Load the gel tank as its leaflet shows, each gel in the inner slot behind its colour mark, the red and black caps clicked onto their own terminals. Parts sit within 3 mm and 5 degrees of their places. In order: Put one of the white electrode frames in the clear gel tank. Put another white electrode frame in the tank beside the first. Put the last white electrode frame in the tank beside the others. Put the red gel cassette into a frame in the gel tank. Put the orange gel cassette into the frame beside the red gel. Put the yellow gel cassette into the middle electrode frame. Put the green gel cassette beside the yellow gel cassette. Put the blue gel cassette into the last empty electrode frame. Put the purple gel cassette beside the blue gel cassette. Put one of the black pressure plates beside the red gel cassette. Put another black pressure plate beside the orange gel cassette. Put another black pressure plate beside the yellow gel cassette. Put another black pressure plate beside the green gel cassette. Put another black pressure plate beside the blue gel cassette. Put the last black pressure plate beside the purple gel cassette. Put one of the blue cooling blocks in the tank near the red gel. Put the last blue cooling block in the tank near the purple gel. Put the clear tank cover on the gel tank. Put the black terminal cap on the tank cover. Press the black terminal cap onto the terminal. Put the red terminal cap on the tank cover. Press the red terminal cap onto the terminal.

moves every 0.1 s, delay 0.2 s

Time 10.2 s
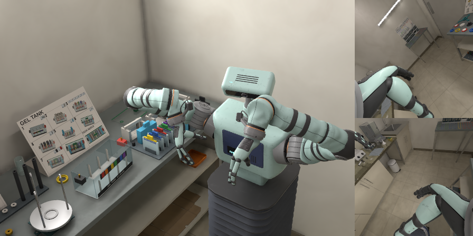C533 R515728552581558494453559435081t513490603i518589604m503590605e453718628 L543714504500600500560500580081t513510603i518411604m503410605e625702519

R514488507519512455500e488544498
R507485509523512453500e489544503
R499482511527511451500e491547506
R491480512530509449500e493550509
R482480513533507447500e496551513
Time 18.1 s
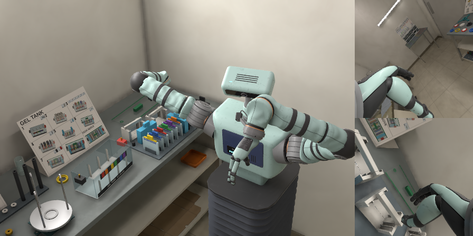C533 R462799761519595525419500559033t513517605i518563606m504562605e455723676 L543713504500600500560500580081t513510603i518411604m503410605e625702519

R502506500t500503500i500495500m500495500
Rt500502500m500496500
Rt501514497i500491498m500496499
Rt500501500i500499500m500499500
R501500500t500505499i500496499m500498499
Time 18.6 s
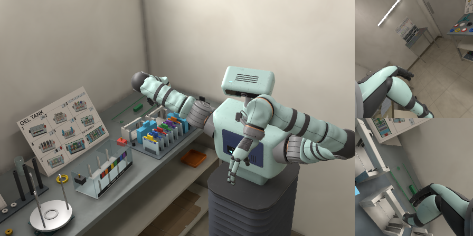C533 R462804761519595525419500559026t513520604i518558605m504559605e456725679 L543714504500600500560500580081t513510603i518411604m503410605e625702519

R501508500t500495502i500504501m500500501
R502516501t500497501
R502518501
R501515500t500502500i500498500m500497500
R502509500t500505500i500495500m500494500
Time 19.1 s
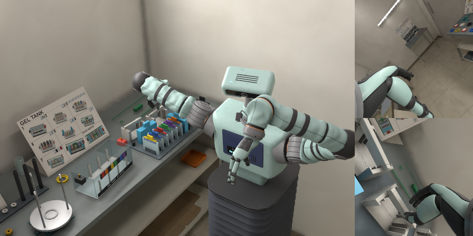C533 R462808761519595525420500559022t513523604i518557605m504557605e457726681 L543714504500600500560500580081t513510603i518411604m503410605e625702519

R502504500i500495500
Rt500504500i500495500m500495500
Rt500504500i500495500m500494500
Rt500499500i500495500m500494500
Ri500495500m500494500
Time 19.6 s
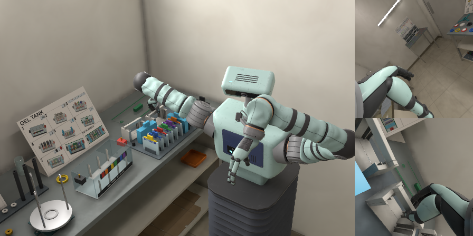C533 R462814761519595525419500559012t513526604i518552605m504551606e458728683 L543714504500600500560500580081t513510603i518411604m503410605e625702519

Rt500502500i500498500m500498499
Rt501509498i500497499m500498499
Rt501515496i500495498m500498498
Rt501517495i499493497m500496498
R501496500t501515495m500495497
R501486500i499491496m500494497
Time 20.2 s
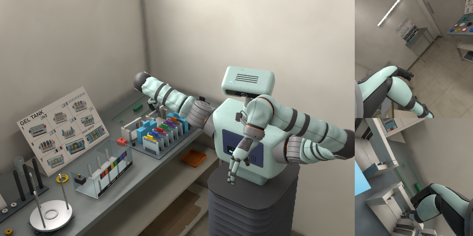C533 R462814761519595525419500559008t513527605i518548606m503548606e458728683 L543714504500600500560500580081t513510603i518411604m503410605e625702519

R501473500
R500460498
R499451495
R493452486
R488459477500499500500
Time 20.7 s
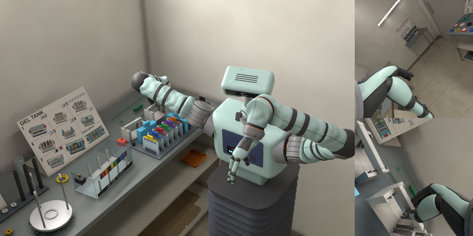C533 R461801760519595525419500559007t513528604i517548605m503548605e456725678 L543713504500600500560500580081t513510603i518411604m503410605e625702519

R488472477500492500500
R489484478500485500500
R486490473500483500500
R482492465499482500500
R478493458499482500500
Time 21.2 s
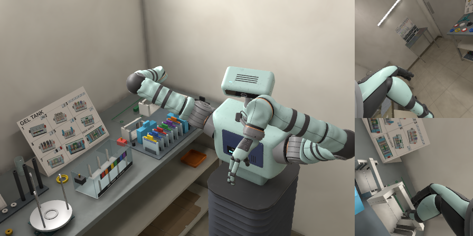C533 R456785749516595527413500549007t513528604i517548605m503548605e453718663 L543714504500600500560500580081t513510603i518411604m503410605e625702519

R476493454500482500500
R475492453499481500500e505486466
R475492454499481500500
R476493455499482501500
R475493455499482501500
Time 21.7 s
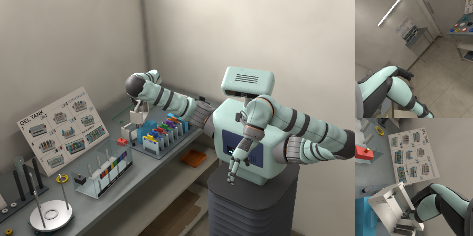C533 R442781723505595531401501514007t513528604i517548605m503548605e454712646 L543714504500600500560500580081t513510603i518411604m503410605e625702519

R475492455499482500500
R475492455499482500500
R475493454500481500500
R475493454500481500500
R475492454499482500500t500514495i500491497
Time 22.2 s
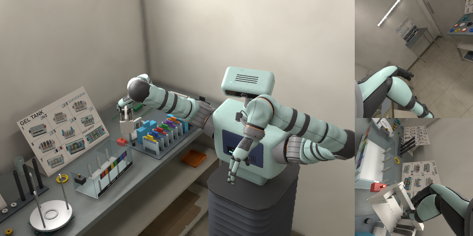C533 R430778700495595531401500483007t513528604i517548605m503548605e459708628 L543713504500600500560500580081t513510603i518411604m503410605e625702519

R475492455499482501500e514493480
R475492455499481501500
R475492455499481500500
R475492455499482500500
R475492455499482501500
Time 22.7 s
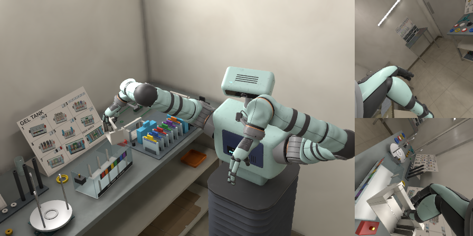C533 R415774671484595527415501447007t513528604i518548605m503548605e467705615 L543714504500600500560500580081t513510603i518411604m503410605e625702519

R474492455500481501500
R475492456500481500500
R480494464499482500500
R485498473499483501500
R487506478499488501500e495504502
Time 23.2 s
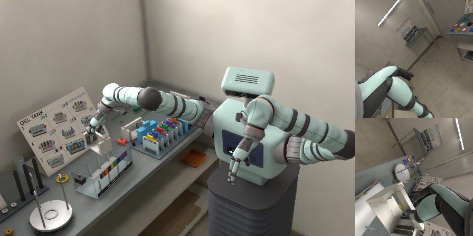C533 R403771648477595521436501423007t513528604i518548605m503548605e471706608 L543714504500600500560500580081t513510603i518411604m503410605e625702519

R488513480499494501500e495508497
R492519485e494512495
R497523492
R500519497
R501511500
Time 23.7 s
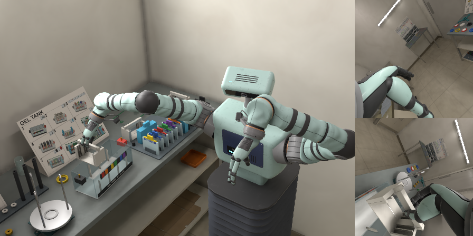C533 R396779635473595515451500413007t513528604i518548605m503548605e468709607 L543714504500600500560500580081t513510603i518411604m503410605e625702519

R502504501
hold
hold
hold
hold
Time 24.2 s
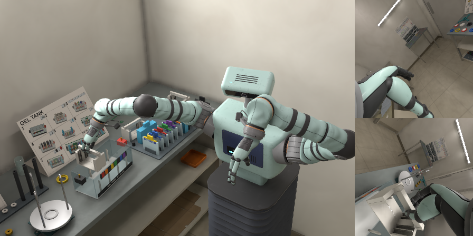C533 R396784634473595515451500413007t513528604i518548605m503548605e467713606 L543713504500600500560500580081t513510603i518411604m503410605e625702519

R501499501500498499500
R502500501499497499500
R502502501499498499500
R502504501
R502505500500499500500
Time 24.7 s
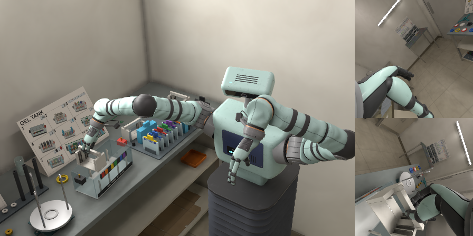C533 R396785634474595514453500412007t513528604i518548605m503548605e466713607 L543714504500600500560500580081t513510603i518411604m503410605e625702519

R501504500
R501501500
R502499500
hold
hold
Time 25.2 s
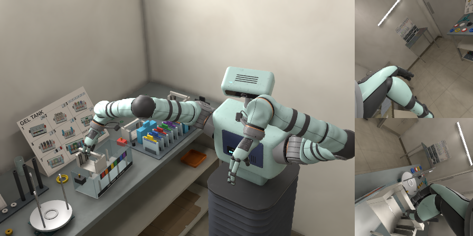C533 R396788634474596514454500411007t513528604i518548605m503548605e465715608 L543714504500600500560500580081t513510603i518411604m503410605e625702519

R501506501499500500500
R501515501
R501520500
R501523500
R502524501
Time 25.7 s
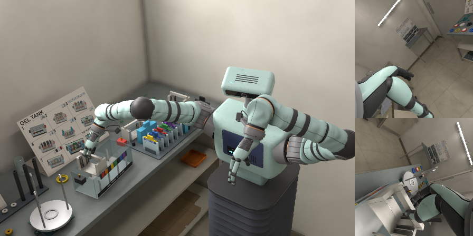C533 R396791634474596513454500411007t513528604i518548605m503548605e463717608 L543714504500600500560500580081t513510603i518411604m503410605e625702519

R502524501
R502525501e492514503
R501524501e492515503
R501519500
R501514500t499511497i499493498m501496499
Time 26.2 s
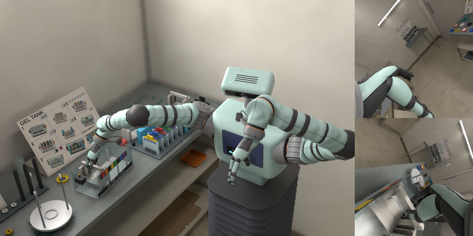C533 R396808634474596513454499411007t513528604i518548605m503548605e459725608 L543714504500600500560500580081t513510603i518411604m503410605e625702519

R502507500t500504499i500497499m500499500
R502501500t500499500i500501500m500501500
Rt500499500i500501500
Rt500499500i500502500m500502500
Rt500498500i500503500m500503500
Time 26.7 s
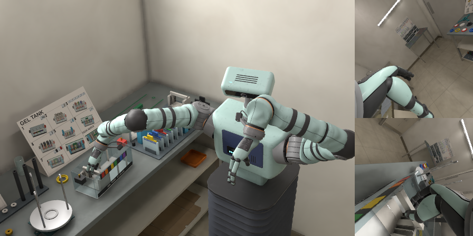C533 R396814634474596513454499411010t512526605i518549606m503549606e456730608 L543714504500600500560500580081t513510603i518411604m503410605e625702519

Rt500495500i500507500m500507500
Rt500494500
Rt500497500
hold
hold
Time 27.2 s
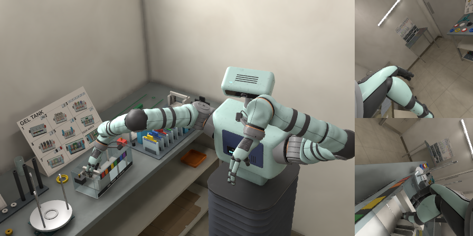C533 R396814634474596513454500411022t512521605i518556606m503556606e456730608 L543714504500600500560500580081t513510603i518411604m503410605e625702519

hold
Rt500501500
hold
R501493501t500499500i500501500m501501500
R501480501t500499500
R501465501
R502454501
R504453505500502500500m500500499
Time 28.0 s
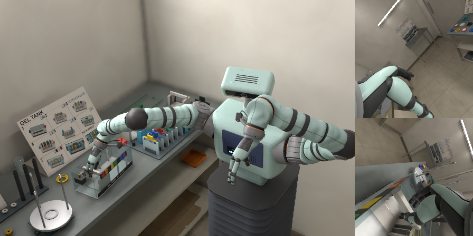C533 R396810634474596513454499411023t512521605i518557606m504557606e457728608 L543714504500600500560500580081t513510603i518411604m503410605e625702519

R507466514499506500500e510477504
R509480521499511499500
R511492527499515499500
R512499529498517500500
R513501532498518500500
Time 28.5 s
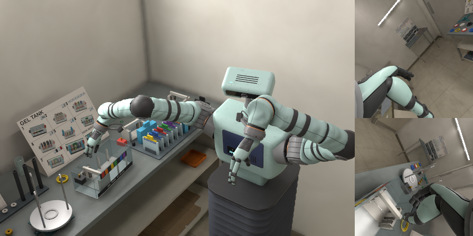C533 R398791640476596514446499416024t512521605i518558606m504557605e463715609 L544714504500600500560500580081t513510603i518411604m503410605e625702519

R514501533499518500500
R515501533499518500500
R515501534498518500500
R514502534498518499500
R514502534499519499500e495501510
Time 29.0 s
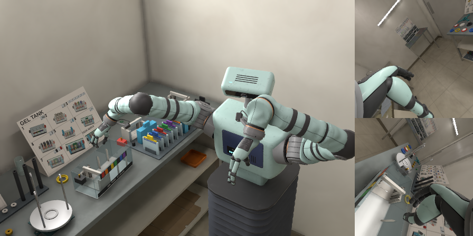C533 R405792658482597518421496439024t512521605i518558606m504557605e461714613 L543714504500600500560500580081t513510603i518411604m503410605e625702519

R514502534499519500500e495500511
R514501533499518500500
R515501533499518499500
R515502533498518499500
R514501534499518500500
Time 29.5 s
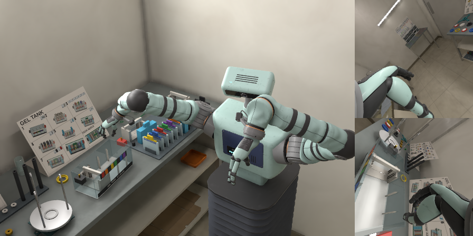C533 R412794677490597520404496471024t512521605i518558606m504557605e458714620 L543713504500600500560500580081t513510603i518411604m503410605e625702519

R514501534499518500500
R515502533499518500500
R515501534499518500500
R514501534499518500500e495503518
R514502533498518500500
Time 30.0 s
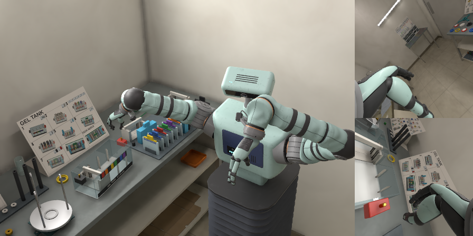C533 R419796696497598519400496506024t512521605i518558606m504557605e454717628 L543714504500600500560500580081t513510603i518411604m503410605e625702519

R515501534498518500500
R515501534499518499500
R514501533499518499500
R514501533499518500500
R515501533499518500500
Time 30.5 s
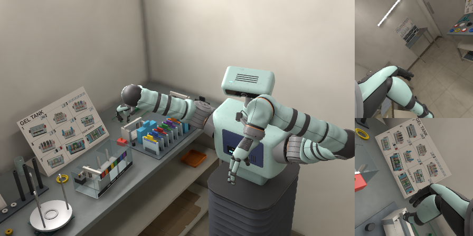C533 R426797715504599515408498540024t512521605i518558606m504557605e450719639 L543713504500600500560500580081t513510603i518411604m503410605e625702519

R513503529499516500500
R509506520500511500500
R506509511500506500500
R504511504
R501509501
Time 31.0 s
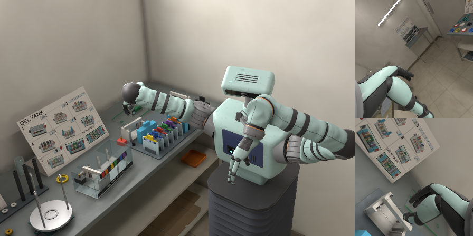C533 R432800731509599510424500566024t512521605i518558606m504557605e449723650 L543713504500600500560500580081t513510603i518411604m503410605e625702519

R501504500
hold
hold
R502507500
R502517500
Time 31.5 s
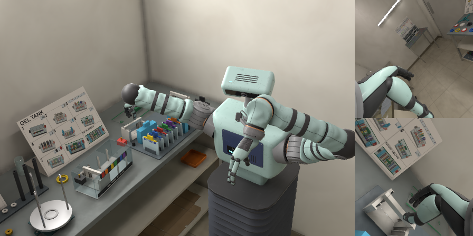C533 R432804733509599510426500567024t512521605i518558606m504557605e448725652 L543714504500600500560500580081t513510603i518411604m503410605e625702519

R501518500
R501515500t500504499i500495499m500498500
R501509500t500506500i500493500m500496501
R501504500i500494500m500496500
Rt500504500i500495500m500495500
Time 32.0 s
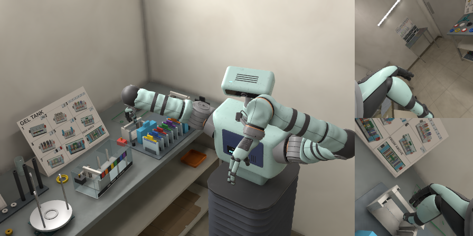C533 R432812733509599510426500567023t512522605i518557606m504557605e447729654 L543714504500600500560500580081t513510603i518411604m503410605e625702519

Rt500501500i500494500m500494500
Rt500499500i500494500
Rt500499500m500495500
Ri500499499m500494500
Rm500494500
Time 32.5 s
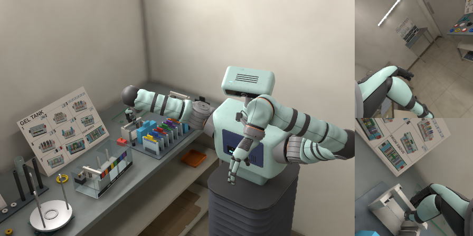C533 R432814733509599510426500567011t512526605i518548606m504549606e447729655 L543714504500600500560500580081t513510603i518411604m503410605e625702519

Rt501505499i500496499m500499499
Rt501511497i499492498m500499498
R502497500t502516495i499490497m500497497
R502487500t501516495i499490496
R501474499i499489496m500495498e504485492
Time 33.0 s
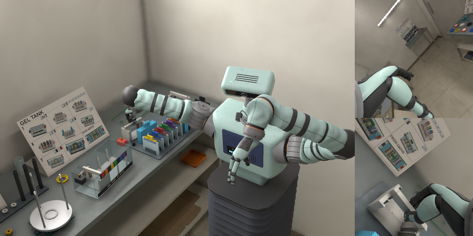C533 R432814733509599510426500567009t512525605i518546606m504547606e447729655 L543714504500600500560500580081t513510603i518411604m503410605e625702519

R500461496
R499453492500501500500
R495455483500503500500
R492463477500506500500
R492475477500511500500
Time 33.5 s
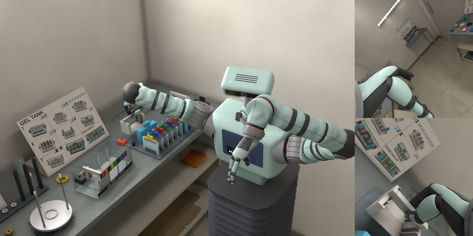C533 R431798731509599510426500567007t512526604i517545606m504546605e449721649 L543713504500600500560500580081t513510603i518411604m503410605e625702519

R493484478500516500500
R491488476500518500500
R488489470500518500500
R487489465500518500500
R487489463500518500500
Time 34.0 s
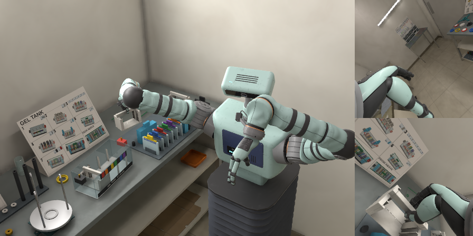C533 R427786717511599508444500583007t512526604i517545606m504546606e453718630 L543714504500600500560500580081t513510603i518411604m503410605e625702519

R488489463499518500500
R488489464499518500500
R488490464499518500500
R487490464499519500500
R487489464500519500500
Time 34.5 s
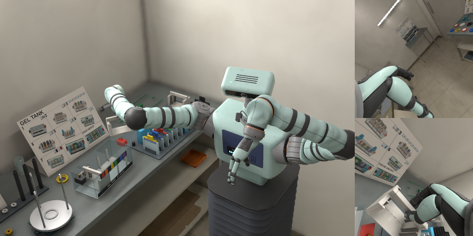C533 R421781698513599504471500596007t512526604i517545606m504546606e456730609 L543714504500600500560500580081t513510603i518411604m503410605e625702519

R487489463500518501500
R487489463499518501500e504497495
R487489464499518500500e503490500
R486489464499518500500
R487489464498518501500
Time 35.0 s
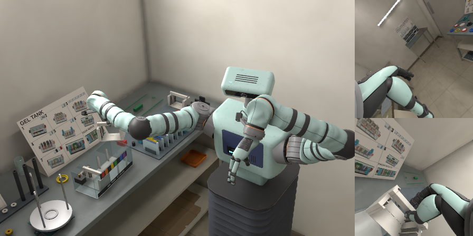C533 R413776675514599500509499600007t512526604i517545606m504546606e460734601 L543714504500600500560500580081t513510603i518411604m503410605e625702519

R489492470498518501500
R491495475499517500500
R492503477499513500500
R493511479498509501500
R496518485
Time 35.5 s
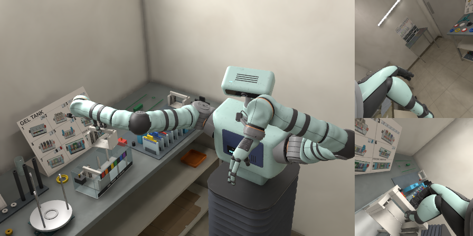C533 R407772658513599496539499592007t512526604i517545606m504546606e459730604 L543714504500600500560500580081t513510603i518411604m503410605e625702519

R498522493499501500500
R500517498
R501511500
hold
R502499501
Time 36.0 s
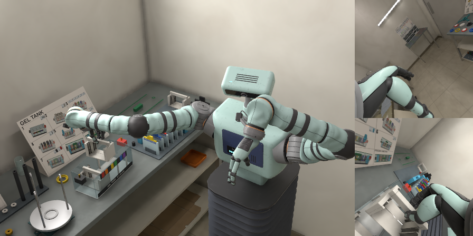C533 R404782649513599494549499587007t512526604i517545606m504546606e457735605 L543714504500600500560500580081t513510603i518411604m503410605e625702519

hold
hold
R502498501501502500500e501498501
R502499501503503501500
R502500501503502501500
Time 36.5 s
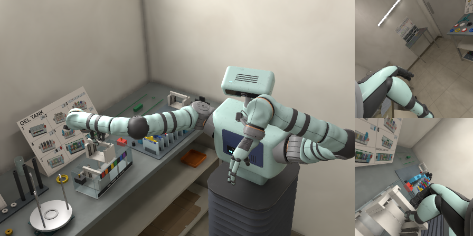C533 R404784649512599493549500587007t512526604i517545606m504546606e457736604 L543713504500600500560500580081t513510603i518411604m503410605e625701519

R503500501503502500500
R503501502
R502503501501500500500
R501504501
R501504500t503514496i499489495m500496498
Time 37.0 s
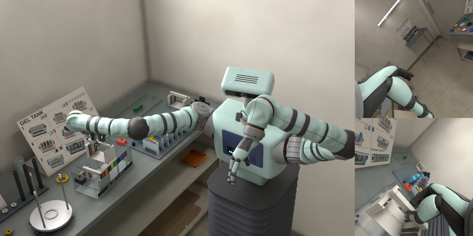C533 R405785650512599498553496585007t512526604i517545606m504546606e457737604 L543714504500600500560500580081t513510603i518411604m503410605e625702519

R502502500
hold
hold
R502506501
R502515501
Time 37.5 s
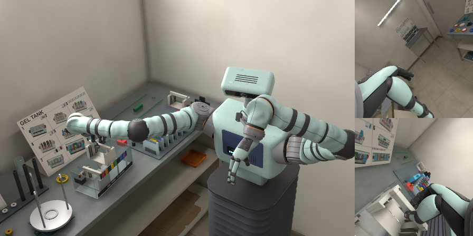C533 R405788650512599498552495585007t512526605i516545606m503546605e457739603 L543714504500600500560500580081t513510603i518411604m503410605e625702519

R501520500
R501523500e498513500
R502524501e499513500
R502524501e498515501
R502524500e498516501
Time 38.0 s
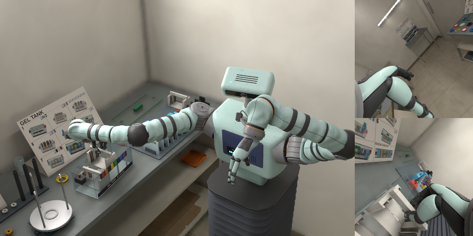C533 R405796650512599498552495585007t512526605i516545605m503546605e457744603 L543714504500600500560500580081t513510603i518411604m503410605e625702519

R502524500e499516501
R502520500e498514502
R502514500t501511497i501491497m500498499e499510502
R502507500t500504499i500497499m500499500e499505501
R502501500t500499500i499500500m500501500
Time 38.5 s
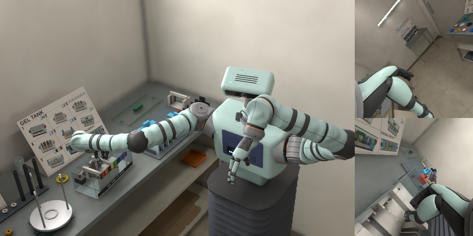C533 R405811650512599498552495585007t512526605i516545605m503546605e456753604 L543713504500600500560500580081t513510603i518411604m503410605e625702519

Rt500499500i499501500m500501500
Rt500498500i499502500m500502500
Rt500498500i500502500m500503500
Rt500495500i500507499m500507500
Rt501496500i501509500m500508500
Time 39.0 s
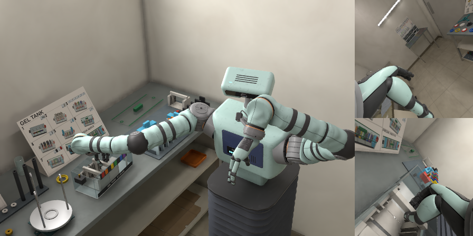C533 R405814650512599498552495585012t512523605i516547606m503548606e456754604 L543714504500600500560500580081t513510603i518411604m503410605e625702519

Rt501499500i501508500
Rt501502500
hold
hold
hold
Rt500501500i500499500m500499500
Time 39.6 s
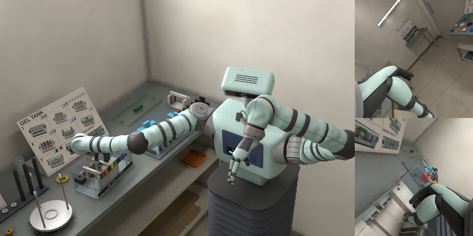C533 R405814650512599498552495585022t513522605i517557606m503557606e456754604 L543714504500600500560500580081t513510603i518411604m503410605e625702519

R501490501t500499500i501501500m500501500
R501476501
R502461501
R503451502
R509454511501501501500e504474498
R517465525e504482498
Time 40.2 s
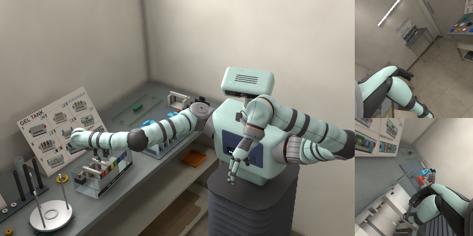C533 R405804650512599498552496585024t513521605i518557606m503558606e456749603 L543714504500600500560500580081t513510603i518411604m503410605e625702519

R524478537501500501500e503494497
R528489543501500502500e501502498
R529494545502501502500e498504502
R529495545e496503506
R530495545502500501500
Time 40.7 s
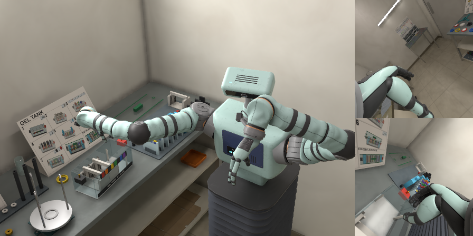C533 R414788665509600499553497585024t513521605i518558606m503558606e458741602 L543714504500600500560500580081t513510603i518411604m503410605e625702519

R530495545502500502500
R530495546501501502500
R530495546501501502500e489501520
R530495545502501502500e489500523
R529494545e489500526
